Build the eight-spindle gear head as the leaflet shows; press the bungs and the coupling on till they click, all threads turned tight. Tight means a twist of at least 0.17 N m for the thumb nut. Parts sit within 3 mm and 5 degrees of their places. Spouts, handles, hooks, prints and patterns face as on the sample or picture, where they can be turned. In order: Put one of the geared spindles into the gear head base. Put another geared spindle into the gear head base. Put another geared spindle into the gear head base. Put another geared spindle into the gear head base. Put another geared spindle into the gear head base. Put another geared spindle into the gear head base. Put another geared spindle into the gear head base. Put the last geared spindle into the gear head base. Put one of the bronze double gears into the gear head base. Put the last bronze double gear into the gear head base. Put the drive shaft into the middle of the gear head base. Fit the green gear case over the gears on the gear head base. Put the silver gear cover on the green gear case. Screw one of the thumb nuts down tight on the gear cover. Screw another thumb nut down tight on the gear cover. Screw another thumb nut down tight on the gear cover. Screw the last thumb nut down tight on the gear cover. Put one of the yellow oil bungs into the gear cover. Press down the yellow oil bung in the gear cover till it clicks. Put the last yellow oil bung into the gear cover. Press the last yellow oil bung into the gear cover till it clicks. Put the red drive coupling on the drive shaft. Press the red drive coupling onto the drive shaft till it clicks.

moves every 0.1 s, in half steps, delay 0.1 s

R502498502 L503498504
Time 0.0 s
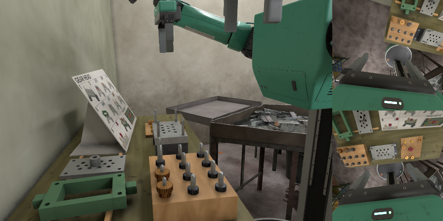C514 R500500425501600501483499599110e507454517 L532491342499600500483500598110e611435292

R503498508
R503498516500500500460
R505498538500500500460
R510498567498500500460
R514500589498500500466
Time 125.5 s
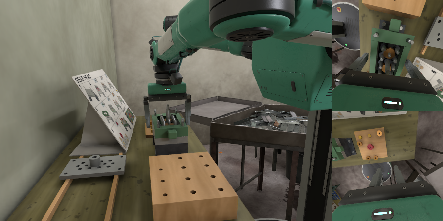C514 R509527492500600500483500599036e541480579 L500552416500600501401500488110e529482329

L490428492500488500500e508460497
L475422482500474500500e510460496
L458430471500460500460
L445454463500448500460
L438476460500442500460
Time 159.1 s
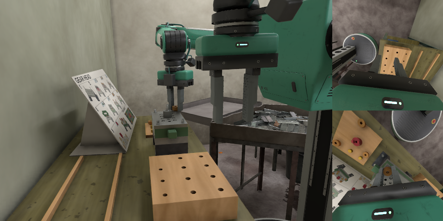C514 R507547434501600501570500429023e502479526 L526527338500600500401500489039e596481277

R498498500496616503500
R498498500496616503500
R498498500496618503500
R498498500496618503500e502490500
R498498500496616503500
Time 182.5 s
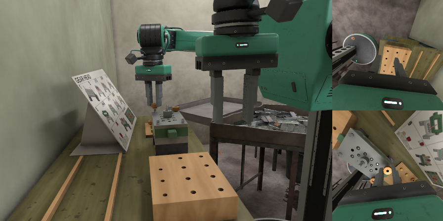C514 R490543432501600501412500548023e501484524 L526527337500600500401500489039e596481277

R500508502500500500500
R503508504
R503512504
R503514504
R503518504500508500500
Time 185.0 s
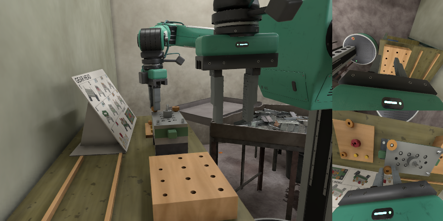C514 R490545432501600501511501401023e502477523 L526527337500600500401500489039e596481277

R500500500500614500500
R500500500500614500500
R498500500500614500500
R500500502500614500500e501486496
R500500502500614500500
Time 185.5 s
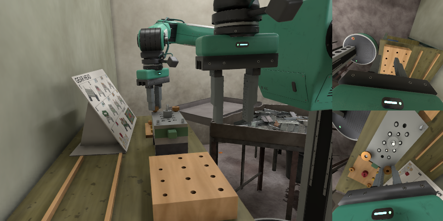C514 R490545432501600501424501435023e502473523 L526527337500600500401500489039e596481277

R500500502500604500500
R500500502500564500500
R500500502500522500500
R500500502500504500500
hold
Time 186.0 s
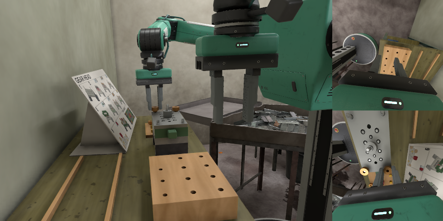C514 R490545432501600501402501480023e503472522 L526527337500600500401500489039e596481277

hold
R500500502500500500510
hold
hold
hold
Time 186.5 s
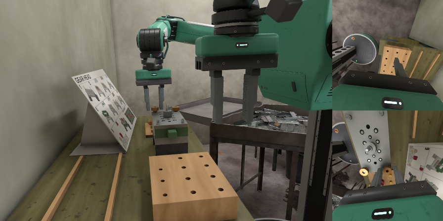C514 R490545432501600501402501480033e503472522 L526527337500600500401500489039e596481277

R502498502500472500500
R502498502498426500500
R500498502498396500500e498510502
R501498504500388500500
R502498502500386500500
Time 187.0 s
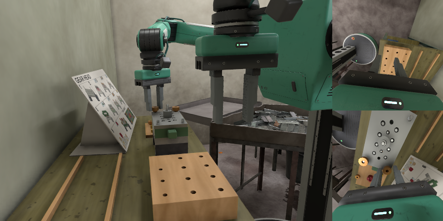C514 R490545432501600501437501422033e502474523 L526527337500600500401500489039e596481277

R502500502500384500500
R501500504500384500500
R500498502498386500500e498512500
R502500502498386500500
R502500502500386500500
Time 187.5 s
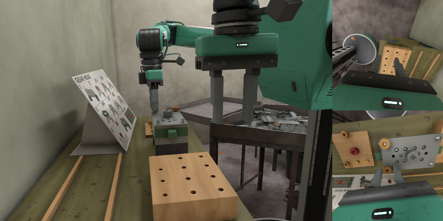C514 R490545432501600501540500408033e502477523 L526527337500600500401500489039e596481277

R503500504500386500500e498510502
R502498502498386500500
R502498502498386500500
R501500504500386500500
R500500502500384502500e499504496
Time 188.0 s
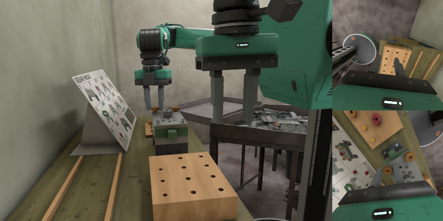C514 R490546432501600501600499504033e501481524 L526527337500600500401500489039e596481277

R502500502500384500500
R502498502500386500500
R501498504500386500500
R503500504500386500500
R502500502500386500500e498508500
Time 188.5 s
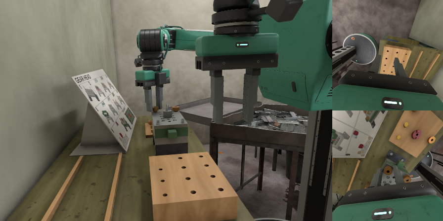C514 R490546432501600501543499590033e501483524 L526527337500600500401500489039e596481277

R500498502500386500500
R500498502500386500500
R502500502500386500500
R502500502500384500500e500506498
R502500502500410500500
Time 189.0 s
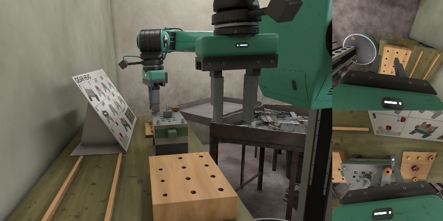C514 R490546432500600501441500581033e501485524 L526528337500600500401500489039e596481277

R502498502500458500500
R502496502500490500467
hold
hold
hold
R501498504500526500500
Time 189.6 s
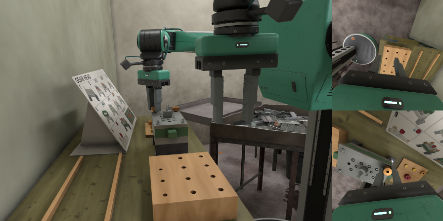C514 R490546432500600501433500574023e501485524 L526527337500600500401500489039e596481277

R501498504500574500500
R501498504500604500500e500496500
R502498502500612500500
R502498502500614500500e500494500
R502498502498614500500
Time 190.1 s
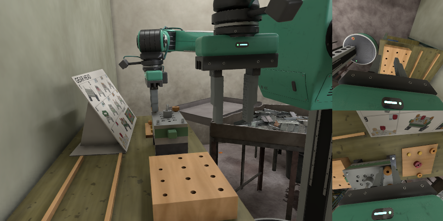C514 R490546432501600501506499600023e501483524 L526527337500600500401500489039e596481277

R502498502500616500500e500494498
R502498502500616500500
R502498500500614500500e501488496
R502498500500614500500
R500498500500614500500
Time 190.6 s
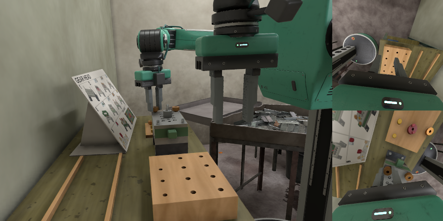C514 R490546433501600501595499530023e502481524 L526527338500600500401500489039e596482277

R500498500500614500500
R500498500500616500500
R500498500500616500500
R500498500500614500500e499490496
R498498500500614500500
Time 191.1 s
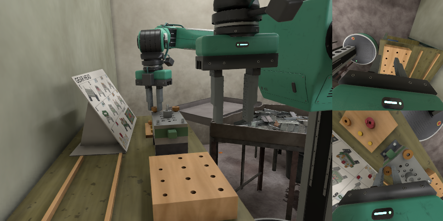C514 R490546433501600501571500430023e502479524 L526527337500600500401500489039e596481277

R498498500500616500500
R498498500500616500500e501488494
R498498500500614500500
R498498500500614500500
R498498500500614500500
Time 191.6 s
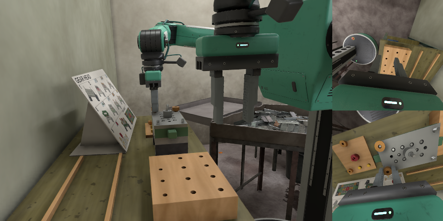C514 R490546432501600501481501402023e502476523 L526527337500600500401500489039e596481277

R498498502500616500500e501486494
R498498502500616500500
R498498502500614500500
R498498502500588500500
R499498504500542500500
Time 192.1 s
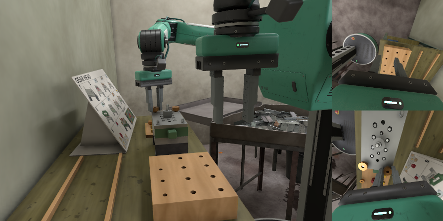C514 R490546432501600501405501469023e502473522 L526527337500600500401500489039e596481277

R499498504500512500510
hold
hold
hold
hold
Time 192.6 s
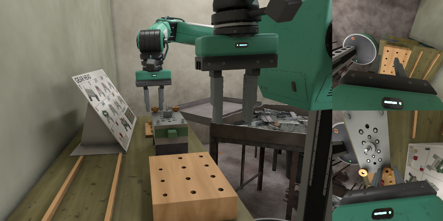C514 R490546432501600501402501480033e502473523 L526527337500600500401500489039e596481277

hold
R502500502500450500500
R502500502500402500500e498510498
R502498502500386500500
R502498502500386500500
R500498502500386500500
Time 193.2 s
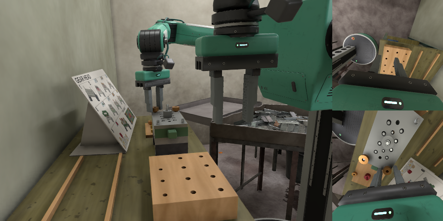C514 R490546432501600501456501410033e502475523 L526527337500600500401500489039e596481277

R501498504500386500500e498510500
R502498502498386500500
R502500502498386500500
R501500504500386500500
R500498502500386500500e498510500
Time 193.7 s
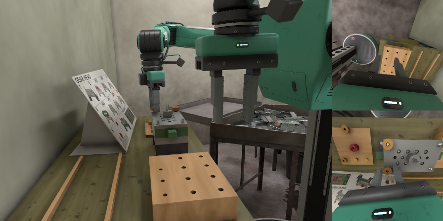C514 R490546432501600501549500413033e502479524 L526527337500600500401500489039e596481277

R502498502500384500500
R502498502500384500500
R502500502500386500500e500506498
R500498502498386500500
R502496502498386500500
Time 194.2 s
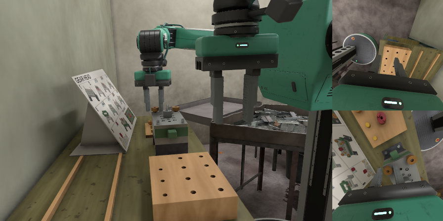C514 R490546432501600501599499515033e502481524 L526527337500600501401500489039e596482277

R503498504500386500500
R503500504500386500500e498510500
R500500502500386500500
R502498502500384500500
R502498502500386500500e499504496
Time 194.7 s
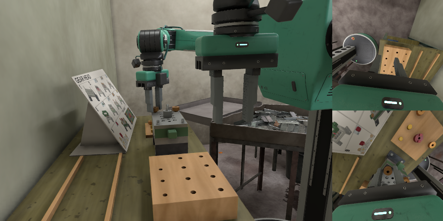C514 R490546432501600501542499591033e501483524 L526527337500600500401500489039e596481277

R500498502500386500500
R500498502500386500500
R502498502500386500500
R503500504500394500500e500502498
R502500502500434500500
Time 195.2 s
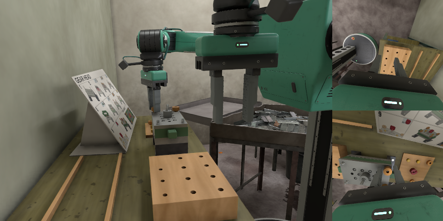C514 R490546432501600501437500577033e501485524 L526527337500600500401500489039e596482277

R502498502500476500467
hold
hold
hold
R501498504500508500500
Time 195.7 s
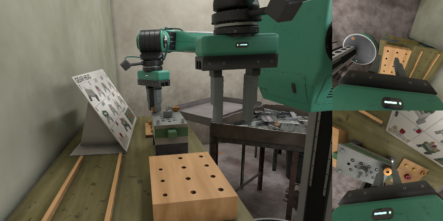C514 R490546432501600501434500575023e501484524 L526527337500600500401500489039e596482277

R501498504500550500500
R501498504500592500500
R500498502500610500500
R502498502500614500500
R502498502500614502500
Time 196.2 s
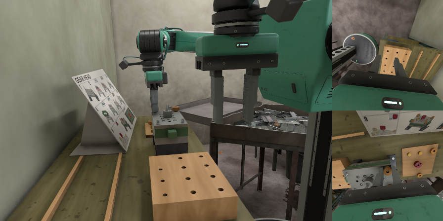C514 R490546432501600501518499598023e501484524 L526527337500600500401500489039e596482277

R502498502500614500500e500490498
R502498502500614500500
R502498500500614502500
R502498500500616500500
R500498500500616500500e499492496
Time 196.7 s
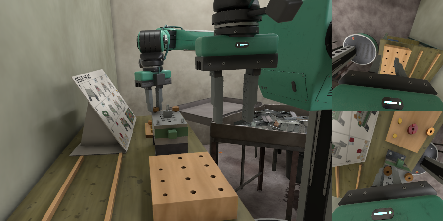C514 R490546433501600501591499540023e501482524 L526527338500600500401500489039e596481277

R500498500500616500500
R500498500500614500500
R500498500500614500500e501488492
R500498500500614500500
R498498500500614500500
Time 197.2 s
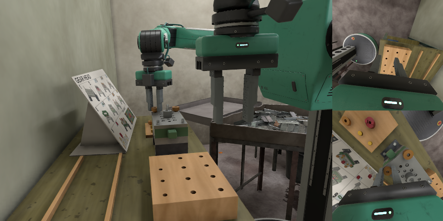C514 R490546433501600501571500429023e502479524 L526527337500600500401500489039e596481277

R498498500500614500500
R498498500500616500500
R498498500500616500500e501484494
R498498500500614500500
R498498500500614500500
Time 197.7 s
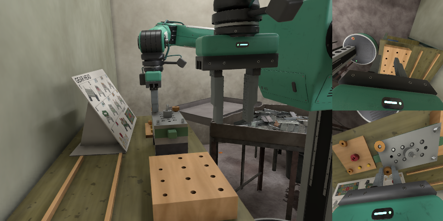C514 R490546432500600501470501405023e502476523 L526527337500600500401500489039e596481277

R498498502500616500500
R498498502500616500500
R498498502500614500500
R498498502500606500500e501486496
R498498502500566500500
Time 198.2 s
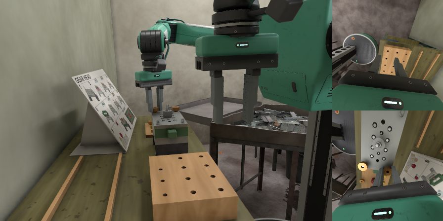C514 R490546432501600501405501470023e502473522 L526527337500600500401500489039e596481277

R498498502500524500510
hold
R501498504
hold
hold
